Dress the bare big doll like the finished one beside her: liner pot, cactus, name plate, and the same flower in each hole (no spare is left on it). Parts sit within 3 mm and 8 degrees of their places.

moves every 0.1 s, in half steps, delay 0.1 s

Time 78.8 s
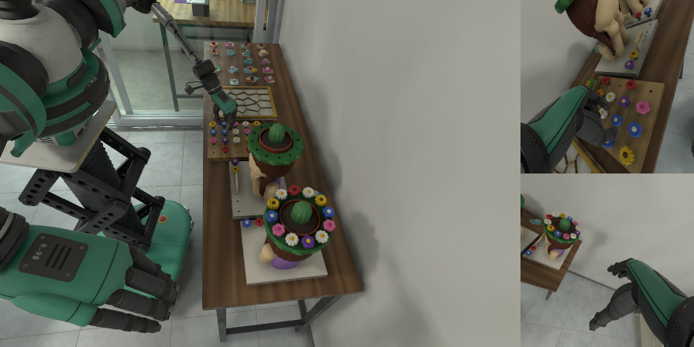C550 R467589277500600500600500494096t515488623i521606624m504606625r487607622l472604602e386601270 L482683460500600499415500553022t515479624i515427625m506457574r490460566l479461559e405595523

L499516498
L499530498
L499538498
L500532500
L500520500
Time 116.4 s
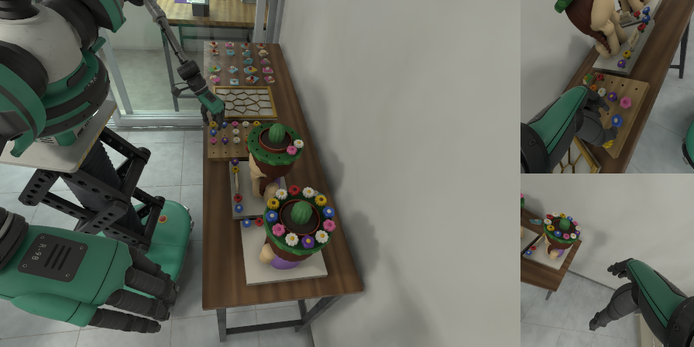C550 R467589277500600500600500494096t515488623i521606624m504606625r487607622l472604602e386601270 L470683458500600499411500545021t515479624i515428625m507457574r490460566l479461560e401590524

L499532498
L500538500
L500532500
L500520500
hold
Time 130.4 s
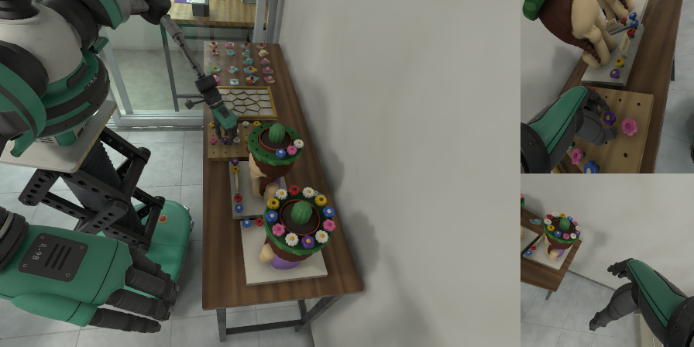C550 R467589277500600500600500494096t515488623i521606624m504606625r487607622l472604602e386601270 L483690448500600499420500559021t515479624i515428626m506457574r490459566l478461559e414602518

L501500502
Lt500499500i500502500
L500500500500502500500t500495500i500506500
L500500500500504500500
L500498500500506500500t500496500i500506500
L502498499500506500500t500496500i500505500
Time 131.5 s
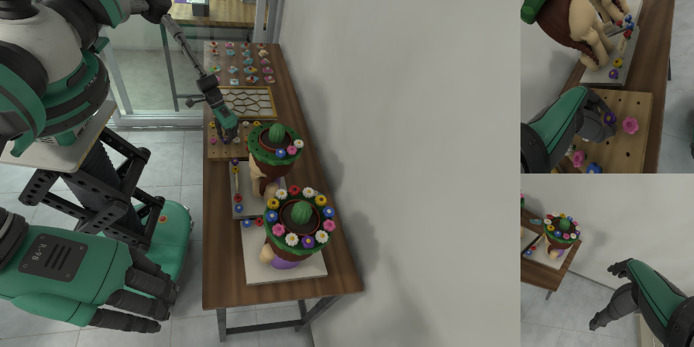C550 R467589277500600500600500494096t515488623i521606624m504606625r487607622l472604602e386601270 L483689448499600499423500564012t515474625i515436626m506457574r490459565l478461559e415601519

L502436499t501485496m500500497r500500497l501499497
L510418498m500500497r500500497
L517404494500502500500m500500497l500500498
L528396490500504500500m500500497r500500497l500500498
L537396485500506500500
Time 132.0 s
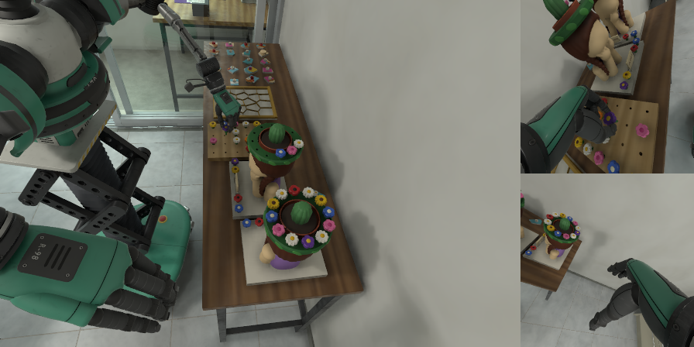C550 R467589277500600500600500494096t515488623i521606624m504606625r487607622l472604602e386601270 L485672447500600499424500565011t515473624i515437625m506456569r490460561l479460555e412594521

L546400480501506502500m500500497r500499497l500499498
L551404477501506502500
L558410472m500500497r500499498l500499498
L561414466500504500500
L565420460500506500500e571496464
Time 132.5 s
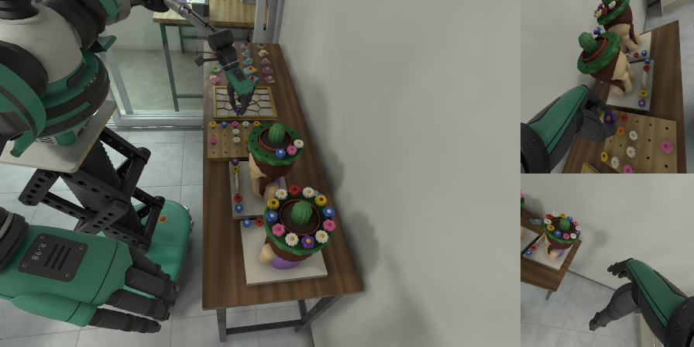C550 R467589277500600500600500494096t515488623i521606624m504606625r487607622l472604602e386601270 L496646442499600500427500568011t515473624i515437625m506456565r490459557l478459552e419593518

L569426454m500499499r500499499e575492458
L575434447499504498500
L577442442499504498500
L577452437
L577462433500502500500
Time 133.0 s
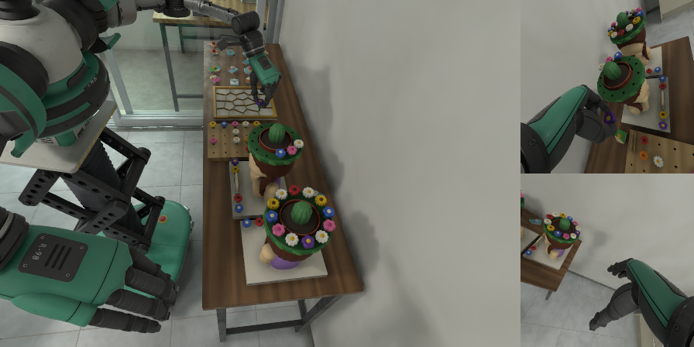C550 R467589277500600500600500494096t515488623i521606624m504606625r487607622l472604602e386601270 L514628430499600499430500571012t515473624i515437625m506455563r490458556l478458551e439592506

L579474427499502498500
L579486423
L574502421501502497500
L567512424e547490404
L551522438
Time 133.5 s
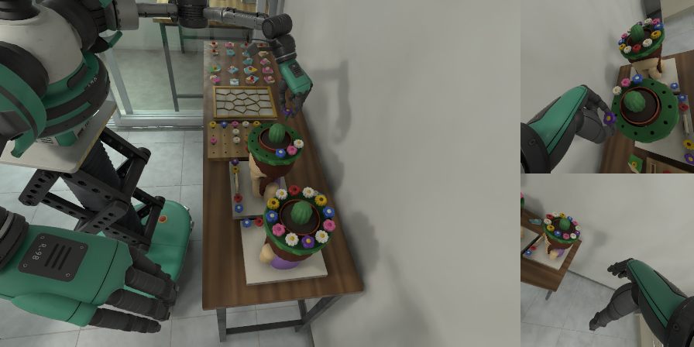C550 R467589277500600500600500494096t515488623i521606624m504606625r487607622l472604602e386601270 L534622411499600499432500573012t515473624i515437625m506455563r490458556l478458551e456590483

L534526458
L517522479
hold
hold
hold
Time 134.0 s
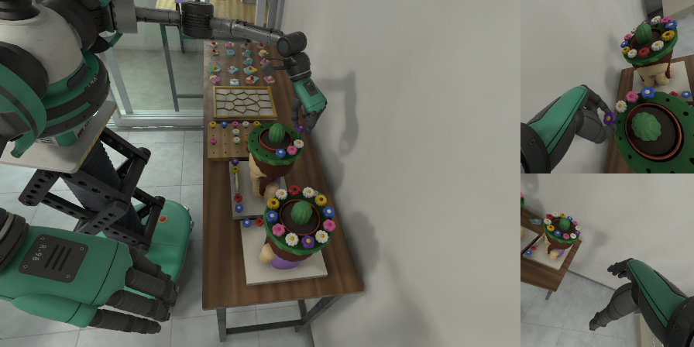C550 R467589277500600500600500494096t515488623i521606624m504606625r487607622l472604602e386601270 L542627401499600499432500573012t515473624i515437625m506455563r490458556l478458551e461590471

hold
hold
L500500500
L499500498
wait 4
L500502500
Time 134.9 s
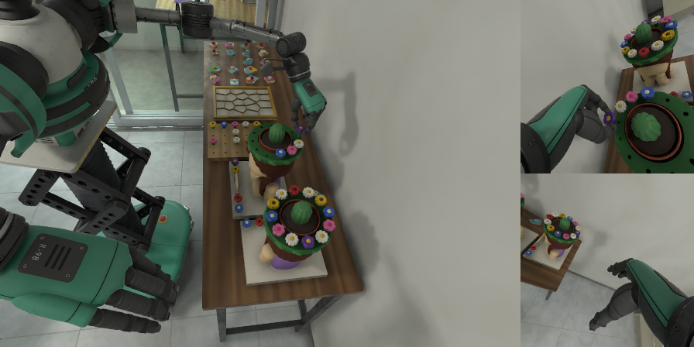C550 R467589277500600500600500494096t515488623i521606624m504606625r487607622l472604602e386601270 L542627401500600499432500573012t515473624i515437625m506455563r490458556l478458551e461590471

L501506502
L499510503
L498510501498500501500
L500510500
L500510500
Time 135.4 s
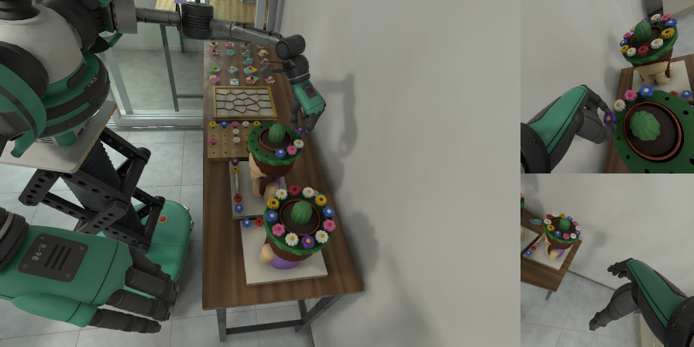C550 R467589277500600500600500494096t515488623i521606624m504606625r487607622l472604602e386601270 L542629401499600499432500573012t515473624i515437625m506455563r490458556l478458551e461591471

L500512500
L500512500
L500510500
L498510501
L498510501
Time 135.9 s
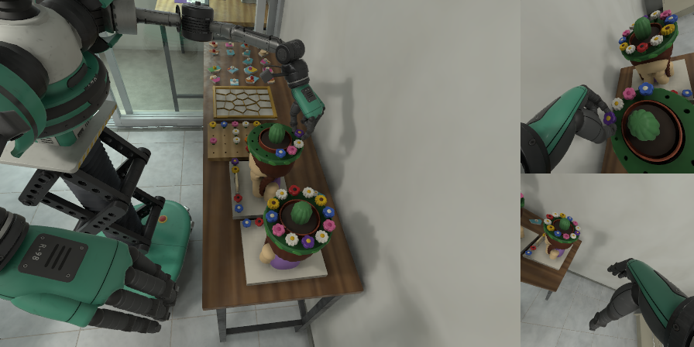C550 R467589277500600500600500494096t515488623i521606624m504606625r487607622l472604602e386601270 L542632401499600499432500573012t515473624i515437625m506455563r490458556l478458551e460592471

L498510501
hold
hold
hold
Lt501491498i501509498
L500498500501496502500t500498500i500502500
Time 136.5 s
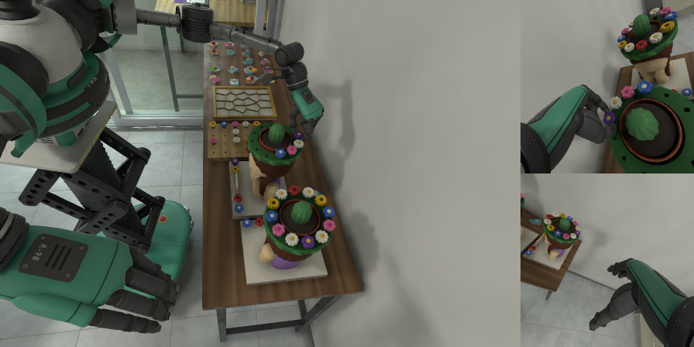C550 R467589277500600500600500494096t515488623i521606624m504606625r487607622l472604602e386601270 L542634401499600499432501573011t515473624i515436625m506455563r490458556l478458551e460593471

Lt500501500i500499500
L500496500500496500500t500502500
L498482501500496500500t500502500i500499500
L494464507t500502500i500498500
L482452528500496500500t500505500i500493500m500500502r500501502l500501501
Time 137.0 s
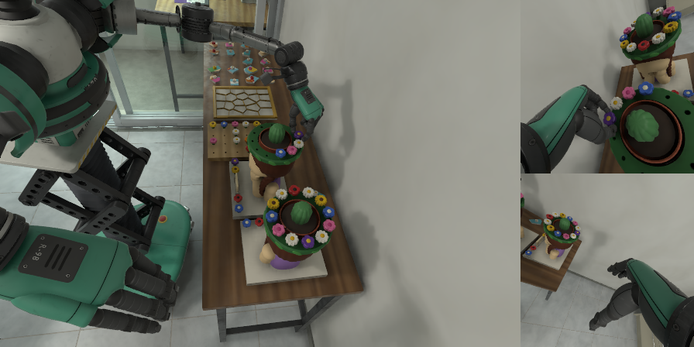C550 R467589277499600500600500494096t515488623i521606624m504606625r487607622l472604602e386601270 L542633401498600499430500571015t514475624i515434626m506455563r490458556l478458551e460593471

L466454552500496500500m500503504r500503503l500501504
L449470571500494500500t501502500m500502507r500501506l500501503e463486589
L437490581500492500500m500501507r500501504l501501505e453494596
L431512581500492500500m500499506r500500503
L430528578501492502500m500499504r500500502l501501504
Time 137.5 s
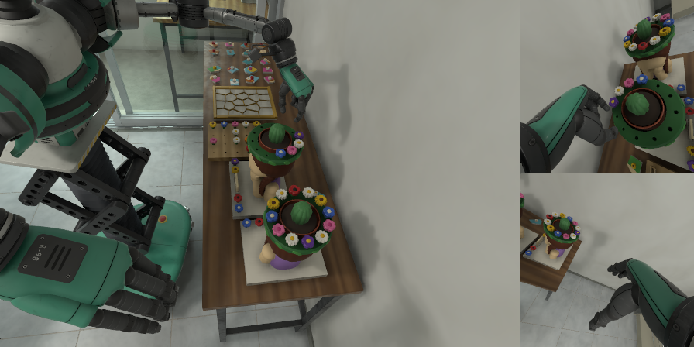C550 R467589277500600500600500494096t515488623i521606624m504606625r487607622l472604602e386601270 L532624414500600499426500567021t515479624i515427626m506458570r490460562l478460555e454589488

L429544571501492502500r500500502l500500502
L431554566501492502500r500500502
L434562563501492502500r500500502l500500501
L437568559501490502500
L440576553499492503500r500500501
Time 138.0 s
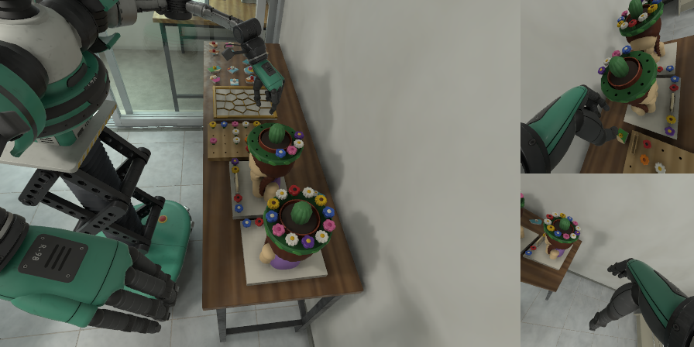C550 R467589277500600500600500494096t515488623i521606624m504606625r487607622l472604602e386601270 L515635432500600499421500562022t515479624i515427626m507457574r490460565l479461559e437593508

L444582547498492501500
L449586543500494500500
L451588537500494500500
L457594532501494502500
L464598527500494500500
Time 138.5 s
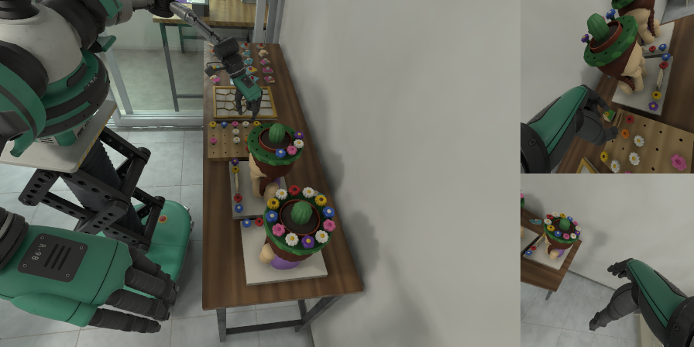C550 R467589277500600500600500494096t515488623i521606624m504606625r487607622l472604602e386601270 L501656444500600499417500556022t515479624i515427626m507457574r490460566l479461560e421595517

L472598521500496500500e488512503
L479592516
L489572509502498499500
L493552503
L498526501
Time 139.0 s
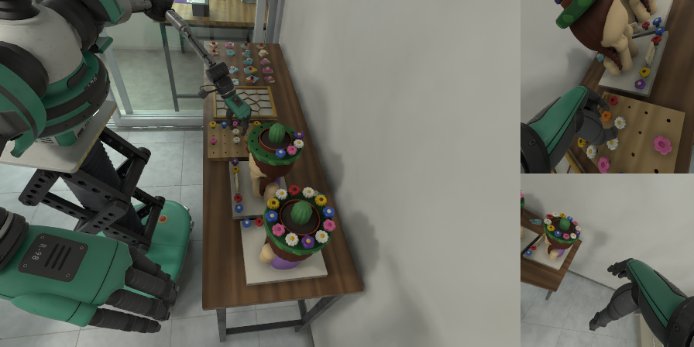C550 R467589277500600500600500494096t515488623i521606624m504606625r487607622l472604602e386601270 L495679449499600499415500553022t515479624i515427626m507457574r490460566l479461560e418599518

hold
hold
hold
L500514500
L500530500
L499538498
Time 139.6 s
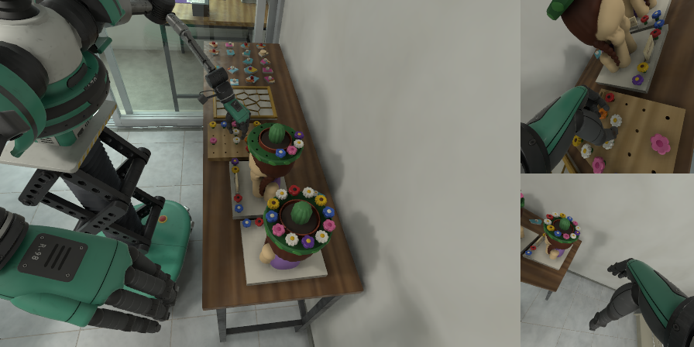C550 R467589277500600500600500494096t515488623i521606624m504606625r487607622l472604602e386601270 L494684449500600499415500553022t515479624i515427626m507457574r490460566l479461560e419601517

L499534498
L500520500
hold
hold
L500498500500498500500t500498500i500505499
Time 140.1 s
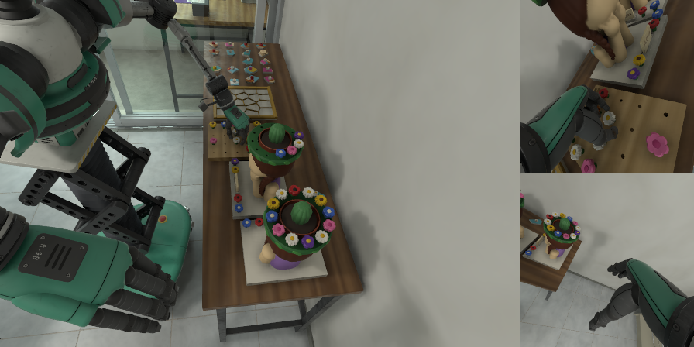C550 R467589277500600500600500494096t515488623i521606624m504606625r487607622l472604602e386601270 L494690449500600499415500553022t515479624i515427626m507457574r490460566l479461560e420604515

L500500500500496500500t500495500i500507499
L500500500500494500500i500506500
L500500500500494500500t500496500i500504500
Lt500496500i500504500
L500496500500496500500
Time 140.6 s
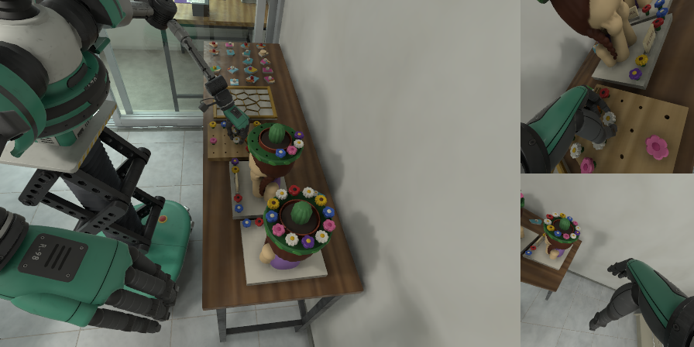C550 R467589277500600500600500494096t515488623i521606624m504606625r487607622l472604602e386601270 L494690449500600499413500549013t515474624i515434626m507457574r490460566l479461560e420605515

L500482500i501504499
L500464500t500492498i501509497m500500498r500499498l500500498
L502446499t501487496i502514496m500500497r500500497
L504434498500498500500t501486496m500500497l501500497
L509418496t501486496i502514496m500500497r500500497
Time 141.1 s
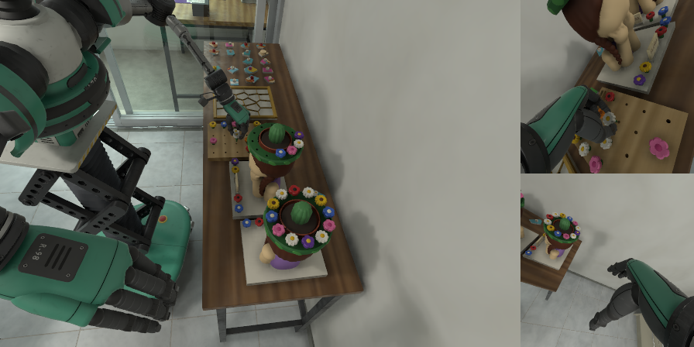C550 R467589277500600500600500494096t515488623i521606624m504606625r487607622l472604602e386601270 L495682449500600499412500548011t515472624i515436625m507457571r490460563l479461558e419602517

L516404491498496501500m500500497r500500497l501499498
L523398483498494501500m500500497r500500497l500500498
L530398480500494500500
L537400475501494502500m500500497r500500497l500500498e534484487
L540404471501494502500e541484484
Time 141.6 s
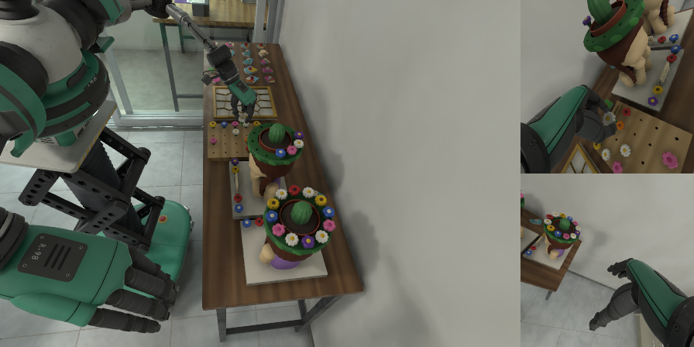C550 R467589277500600500600500494096t515488623i521606624m504606625r487607622l472604602e386601270 L500658446500600499410500544011t515472624i515436625m507457567r491460560l479461555e419596518

L544408465500492500500m500500497l500499498
L548412461500492500500m500499498r499499499l500499498
L555416456500492500500
L558422452500492500500
L563432445500492500500m500499499r500499499l500499499
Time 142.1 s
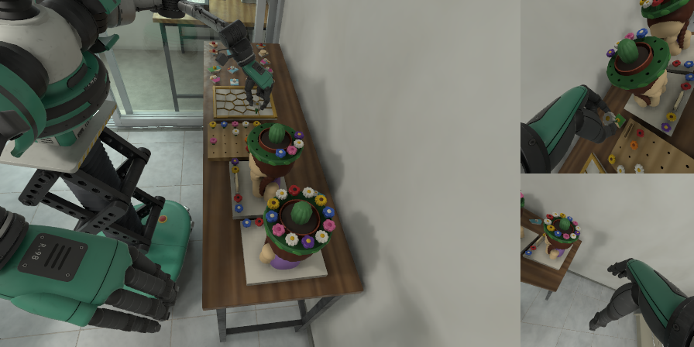C550 R467589277500600500600500494096t515488623i521606624m504606625r487607622l472604602e386601270 L512635436499600499408500538011t515472624i515436625m507456564r490459557l478459552e432594511

L567442439500492500500
L571458433502492499500e570484427
L571472429501492497500r500498499
L568492428501494497500
L564510432499494498500
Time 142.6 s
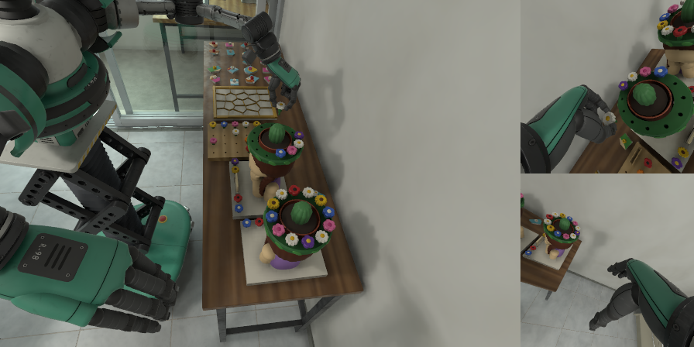C550 R467589277500600500600500494096t515488623i521606624m504606625r487607622l472604602e386601270 L529624420499600499405499532012t515472624i515436625m507455563r490457556l478458551e450591494

L549518447
L532518464499496498500
L515514485
L505506496
hold
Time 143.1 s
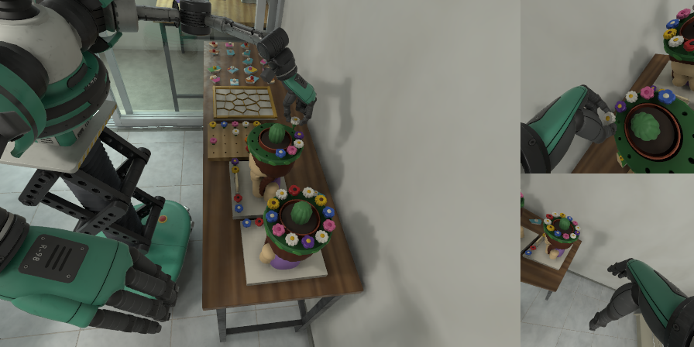C550 R467589277499600500600500494096t515488623i521606624m504606625r487607622l472604602e386601270 L538627409499600499404499529012t515472624i515436625m507455563r490457556l478458551e458592479

hold
hold
L500504500
L500508500
L498510501
L498510501
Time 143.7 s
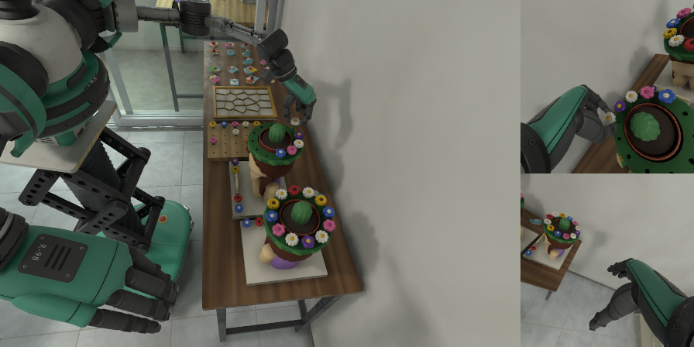C550 R467589277500600500600500494096t515488623i521606624m504606625r487607622l472604602e386601270 L538628409499600499404500529012t515472624i515436625m507455563r490457556l478458551e458592479

L500510500
L500512500
L500512500
L500510500
L500510500
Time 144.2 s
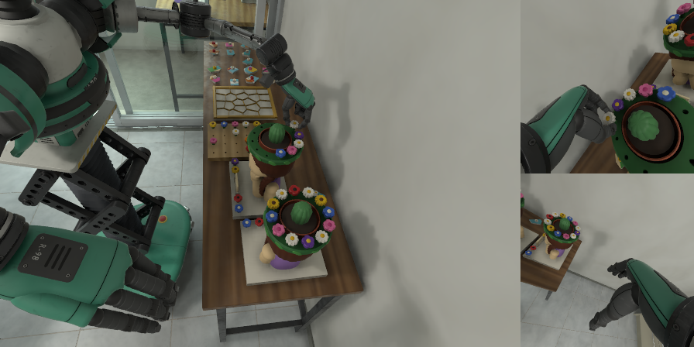C550 R467589277500600500600500494096t515488623i521606624m504606625r487607622l472604602e386601270 L538631409499600499404500529012t515472624i515436625m507455563r490457556l478458551e458593479

L497510499
L498510501
L500510500
hold
hold
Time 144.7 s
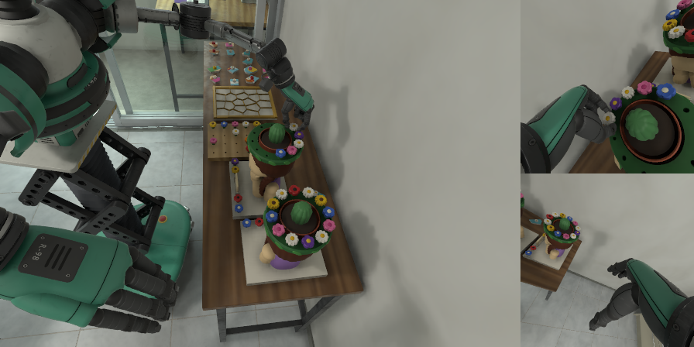C550 R467589277500600500600500494096t515488623i521606624m504606625r487607622l472604602e386601270 L538634409499600499404500529012t515472624i515436625m507455563r490457556l478458551e457595479

hold
L498500501500498500500t501493498i501507498
L498500501500496500500t500501500i500501500
L498500501500496500500i500499500
L500496500500496500500t500502500i500499500
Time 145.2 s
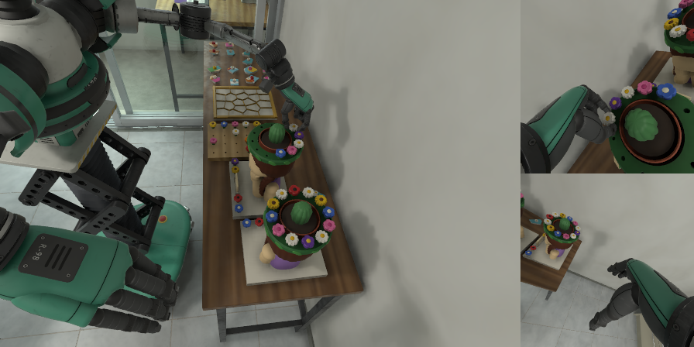C550 R467589277500600500600500494096t515488623i521606624m504606625r487607622l472604602e386601270 L538634409499600499404500527013t515473624i515435625m507455563r490457556l478458551e457595479

L498480501t500502500i500498500
L494462505500498500500t500503500i500498500
L477452521t500504500i500495500m500501504r500502504l500501503e491476528
L456460539500498500500m500501506r500501504
L435482555m500500506r500502507l501502506
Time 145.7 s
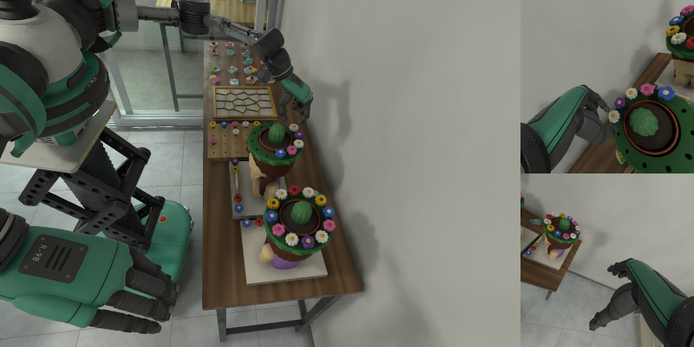C550 R467589277499600500600501494096t515488623i521606624m504606625r487607622l472604602e386601270 L535627412500600499403500526019t515477624i515430625m507456565r490458558l478459552e457592481

L420508562500498500500m499500506
L416530562501496502500m499501505r500500503l500500503
L416542557m500500502r500500502l500500502
L417552550501498502500m500500502r500500502
L418560548m500500502
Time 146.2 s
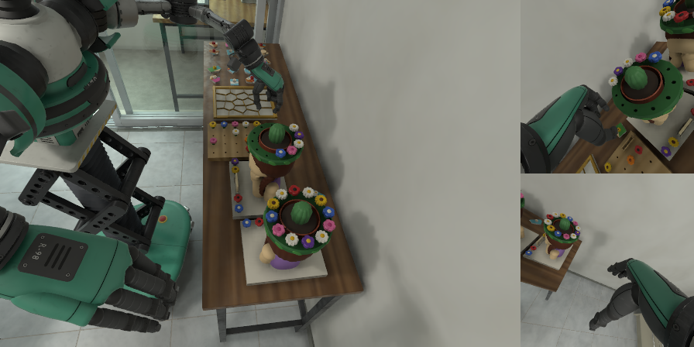C550 R467589277500600500600500494096t515488623i521606624m504606625r487607622l472604602e386601270 L515632427500600499403500523021t515478624i515428625m506456572r490459564l478460558e444594500

L418566543499498503500r500500502l501500501e434504554
L422570541e433500550
L425572538501498502500
L428574535
L428578530500498500500
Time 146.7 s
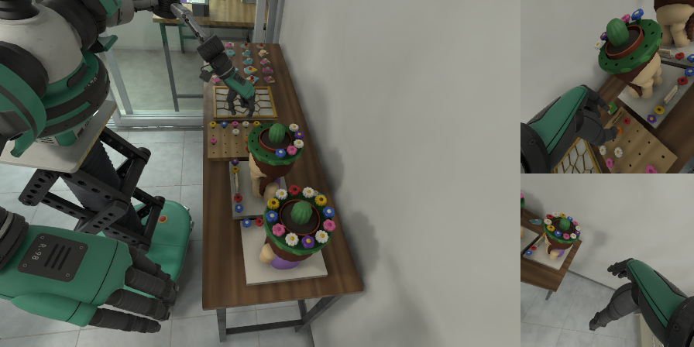C550 R467589277500600500600500494096t515488623i521606624m504606625r487607622l472604602e386601270 L496649437500600499402500521021t515478624i515428625m506457574r490459566l479461559e427595514

L430582529
L433584526
L436584524
L440584523
L446580517
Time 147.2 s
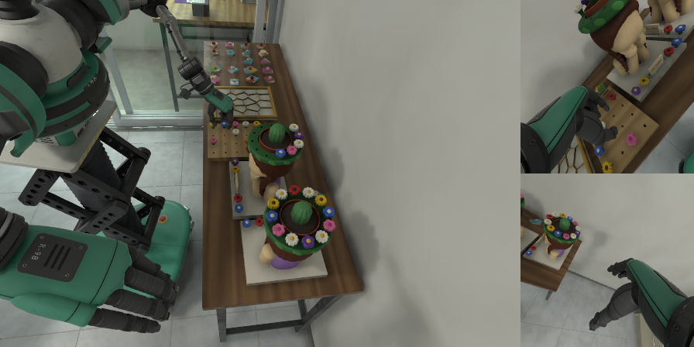C550 R467589277500600500600500494096t515488623i521606624m504606625r487607622l472604602e386601270 L479670444500600499402500521021t515478624i515428625m506457574r490459566l479461559e414596520

L461566511
L476548506
L488526503
hold
hold
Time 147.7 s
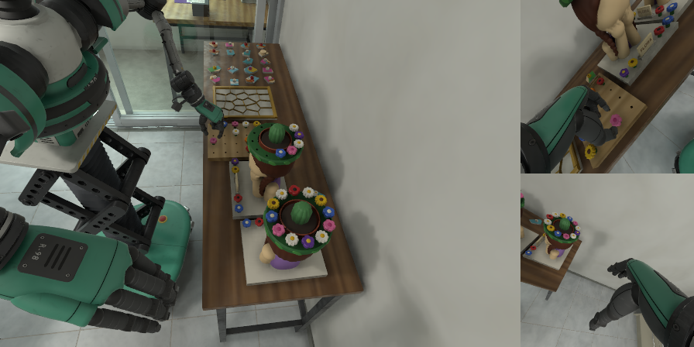C550 R467589277500600500600500494096t515488623i521606624m504606625r487607622l472604602e386601270 L471683446500600499402500520021t515478624i515428625m506457574r490459566l479461559e410599520

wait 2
L502514499
L500530500
L500538500
L498534501
L500520500
